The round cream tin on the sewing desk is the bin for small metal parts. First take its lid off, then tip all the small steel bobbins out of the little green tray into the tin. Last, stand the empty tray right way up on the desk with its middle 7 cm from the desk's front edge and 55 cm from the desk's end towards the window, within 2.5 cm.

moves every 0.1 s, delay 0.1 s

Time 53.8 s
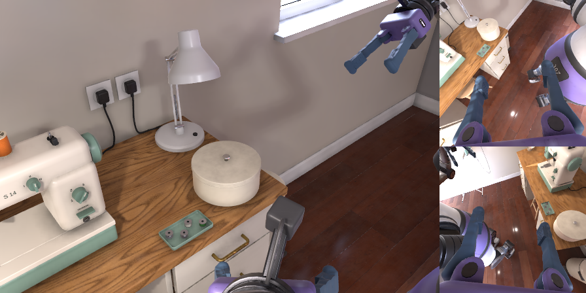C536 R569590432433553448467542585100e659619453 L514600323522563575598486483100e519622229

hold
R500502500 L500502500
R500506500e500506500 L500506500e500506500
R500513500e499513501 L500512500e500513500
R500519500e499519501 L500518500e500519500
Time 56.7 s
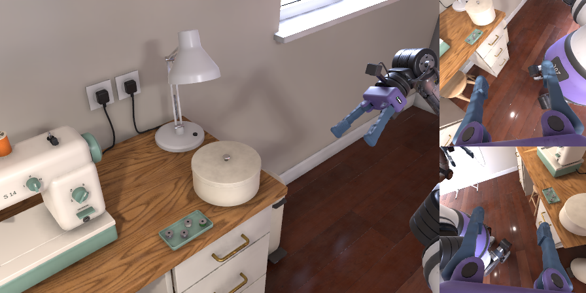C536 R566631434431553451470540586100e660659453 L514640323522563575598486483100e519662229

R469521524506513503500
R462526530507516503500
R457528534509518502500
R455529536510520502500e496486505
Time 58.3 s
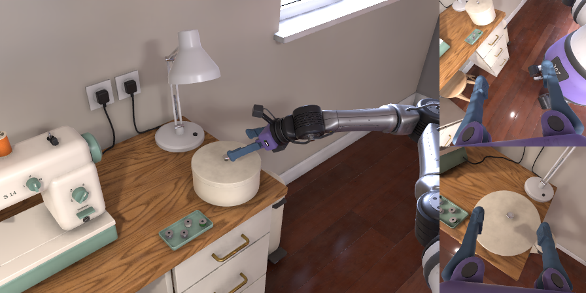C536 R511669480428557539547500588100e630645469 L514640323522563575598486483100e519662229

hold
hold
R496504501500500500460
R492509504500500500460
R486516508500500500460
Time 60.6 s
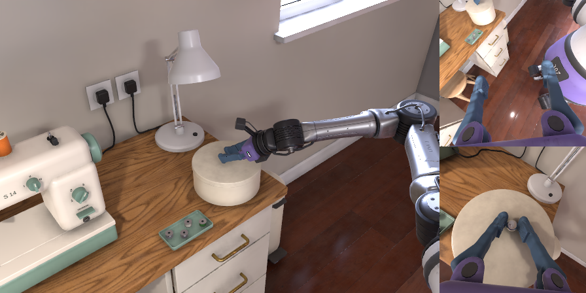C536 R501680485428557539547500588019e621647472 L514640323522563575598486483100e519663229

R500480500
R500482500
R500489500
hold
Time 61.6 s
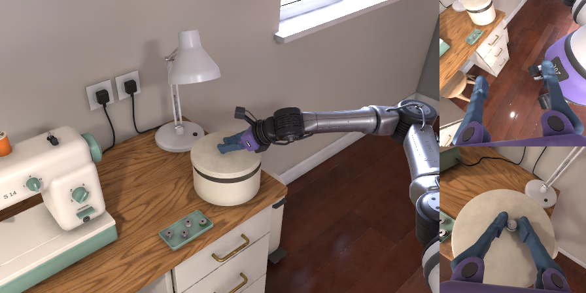C536 R499673485428557539547500588019e617647472 L514640323522563575598486483100e519662229

R459500490500502500500
R451500489
R448499489
R446499489500502501500e443508491
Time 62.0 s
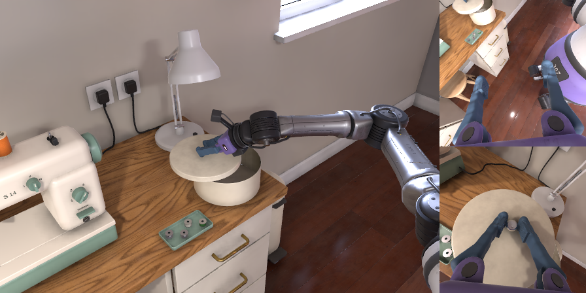C536 R480673481429558540549500587019e595653472 L514640323522563575598486483100e519662229

R446499489e444503487
R447499488501501500500e447504483
R449502489501501500500
R455514491
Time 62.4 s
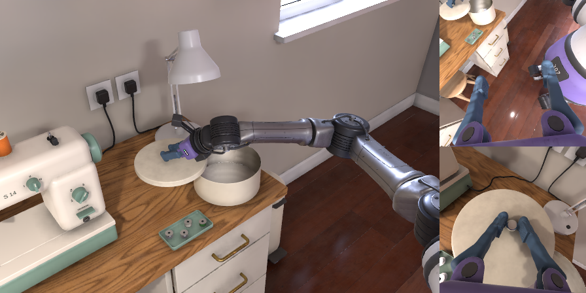C536 R457673477430558541551500586019e571655465 L514640323522563575598486483100e519663229

R465527493500501501500
R480540496
R493545498
R500538500
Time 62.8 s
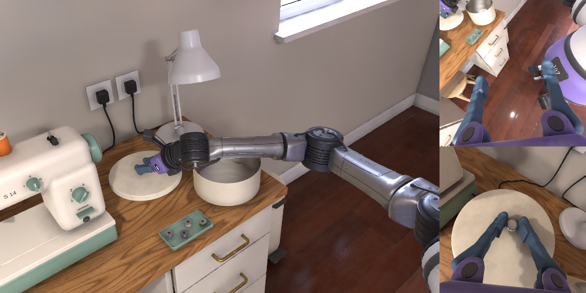C536 R444684474430558542552500586019e562659460 L514640323522563575598486483100e519663229

R501528501
R501518500
R500512500
R500506500
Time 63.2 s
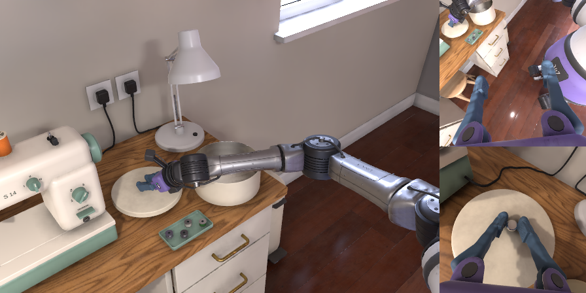C536 R444698474430557542552500586019e562664460 L514640323522563575598486483100e519663229

hold
hold
R500501500500500500525
hold
hold
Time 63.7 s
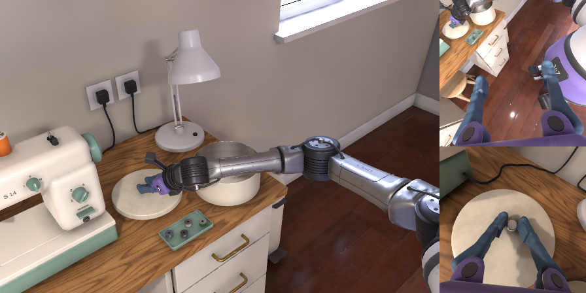C536 R444699474430557542552500586019e562664459 L514640323522563575598486483100e519663229

hold
R501500501
hold
hold
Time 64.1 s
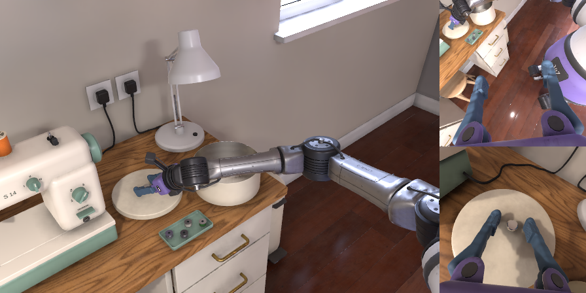C536 R444699474430557542552500586045e562665460 L514640323522563575598486483100e519663229

hold
R501493499
R503484497500499500540
R507476491500495499540
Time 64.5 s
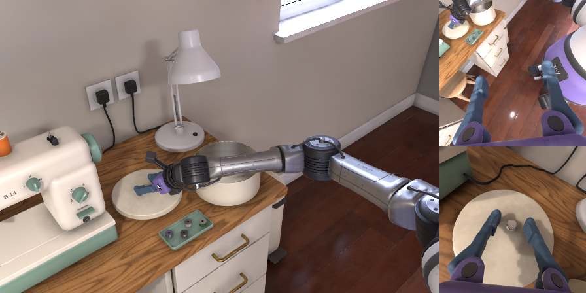C536 R444696474429557542551500586045e563663460 L514640323522563575598486483100e519663229

R511474483499488498540e516486511
R514484475499480497530e520487513
R515496470499474496500
R515503468498471496500
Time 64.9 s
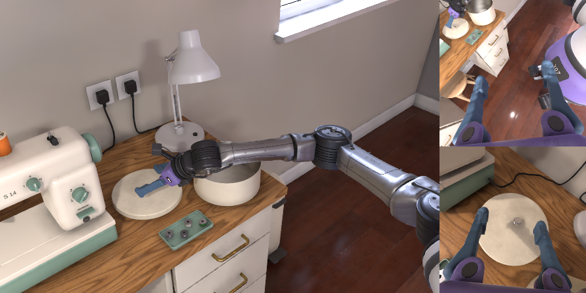C536 R449689465424560525531499595086e569659464 L514640323522563575598486483100e519662229

R515502467499471495500
R517502466500471495500
R518504466500471495500
R519506467500471495500
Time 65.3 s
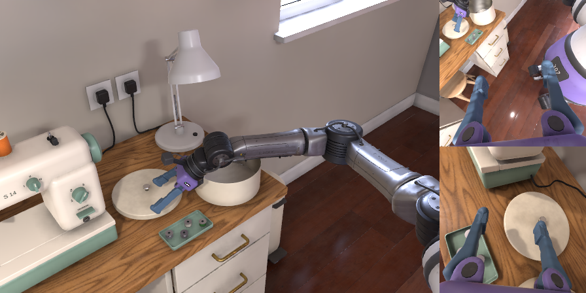C536 R457690449426566488483499598086e577658468 L514640323522563575598486483100e519662229

R519506467501471496500
R519505469501472496500
R517504472501476496500
R512503480501483497500
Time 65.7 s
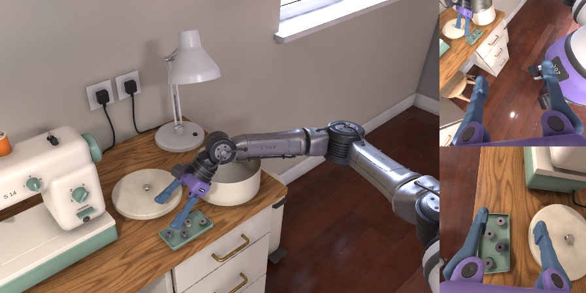C536 R465692435441571461445500584086e577659468 L514640323522563575598486483100e519662229

R507502488501489499500
R503502494
R501501498500498499500
hold
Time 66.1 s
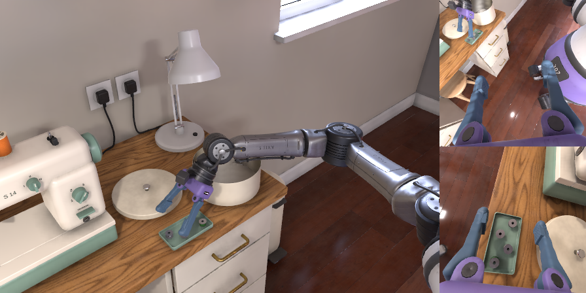C536 R467693432446572456437500578086e576659467 L514640323522563575598486483100e519662229

R500500500
hold
hold
R501508500
R502516499
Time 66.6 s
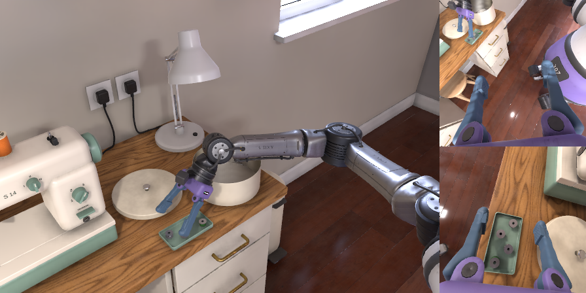C536 R467693432446572456437500577086e576660467 L514640323522563575598486483100e519662229

R502520499
R502520499500499500500
R502517499
R501513499500500500475
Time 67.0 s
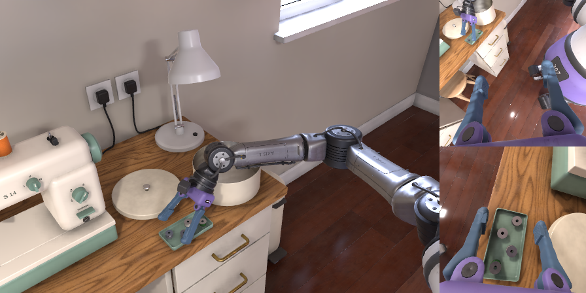C536 R468701431447572456436500577086e577662467 L514640323522563575598486483100e519662229

R500507500
hold
hold
hold
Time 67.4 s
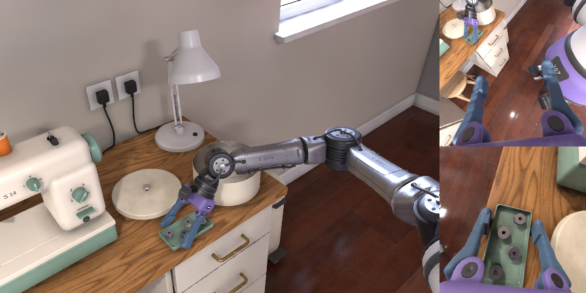C536 R468704431447572456436500577069e577663467 L514640323522563575598486483100e519662229

hold
R500500500500500500492
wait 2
R500493500
R500484500
R500471500
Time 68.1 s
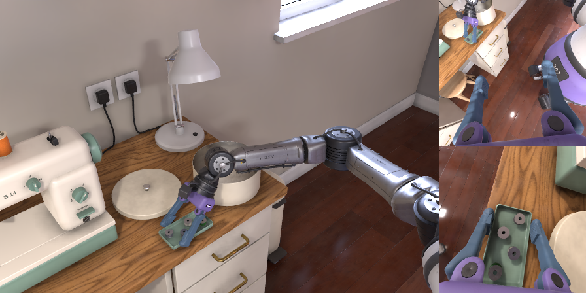C536 R468701431446572456436500577069e577662467 L514640323522563575598486483100e519662229

R500462500
R502456503e500483502
R505455509e504483503
R513464522e511489505
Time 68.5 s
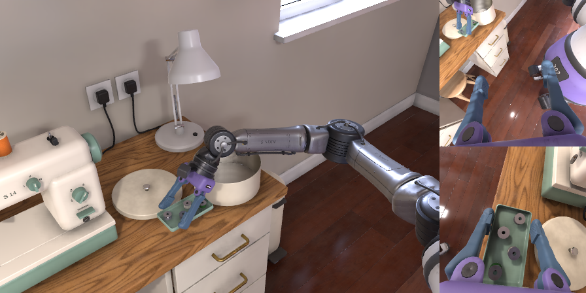C536 R469683433446572456436500577069e577656468 L514640323522563575598486483100e519663229

R520477534
R524489540
R525497543
R526501544
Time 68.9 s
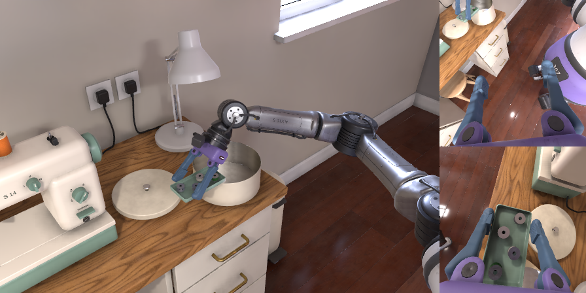C536 R478676447446572456436500577069e585654470 L514640323522563575598486483100e519663229

R526500544
R526500544
R525500543
R524500542
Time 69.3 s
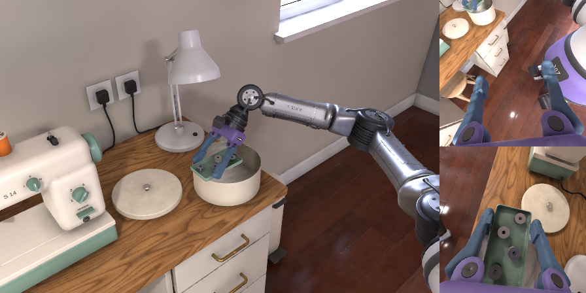C536 R491676469446572456436500577069e597652473 L514640323522563575598486483100e519663229

R523500539
R517500529
R511500518
R505500508
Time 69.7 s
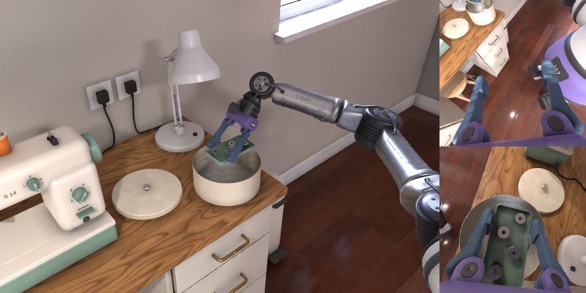C536 R499676482446572456436500577069e600651473 L514640323522563575598486483100e519663229

hold
hold
hold
hold
R500500500498503498500
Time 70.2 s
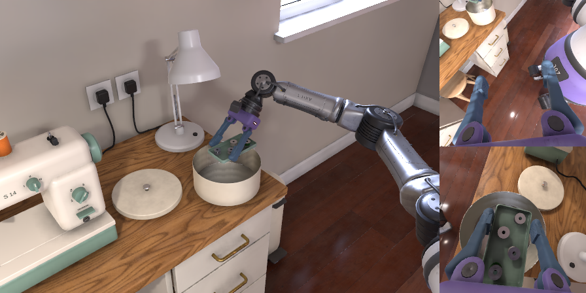C536 R499676482447572456436500577069e600651473 L514640323522563575598486483100e519663229

R500500500494507496500
R500500500489514492500
R500500500485519489500
R500500500482522487500
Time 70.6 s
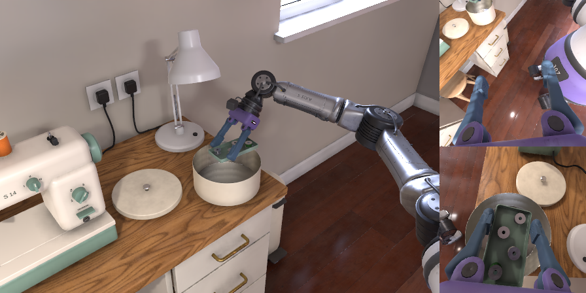C536 R499676482446571455453519586069e601651473 L514640323522563575598486483100e519663229

R500500501481524486500
R501499501480524486500
R501499500479523487500
R501500500479522488500
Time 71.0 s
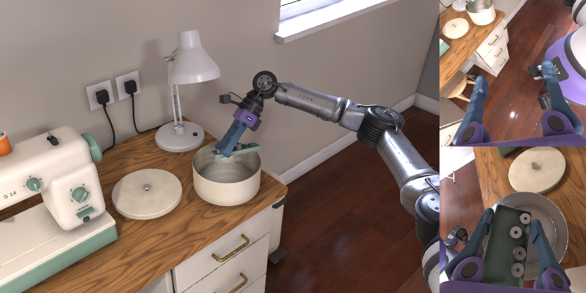C536 R500676482444568453492552585069e602651473 L514640323522563575598486483100e519663229

R501500501478522488500
R501500501477522488500
R501500501476521488500
R501500501475520488500
